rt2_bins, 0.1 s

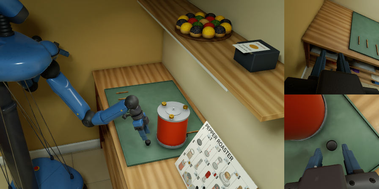R 185 -768 82, 9 -35 -93, -97 -24 0, 48. L 501 52 254, 61 -58 -54, -62 -78 13, 28. Base. Camera -902 -1330 1156, 73 40 -55, 48 -88 1

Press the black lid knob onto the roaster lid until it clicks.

0 128 128 128 128 128 128 124 128 128 128 128 128 128 179 128 128 128
